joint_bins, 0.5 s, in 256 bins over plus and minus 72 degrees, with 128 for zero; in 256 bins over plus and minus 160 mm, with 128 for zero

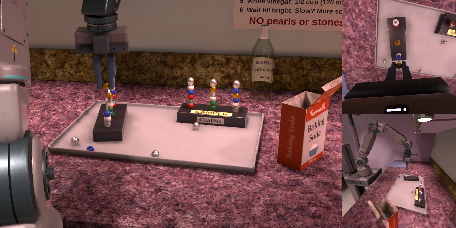R joints -20 25 -25 99 12 59 -20, 563 4 137, 0 -1 -100, 18 -98 0, 15. Torso joints 543. Base. Camera -440 -298 494, 91 14 -39, 15 -99 -1

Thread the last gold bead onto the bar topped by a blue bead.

129 131 129 131 130 122 127 26 128 128 128 128
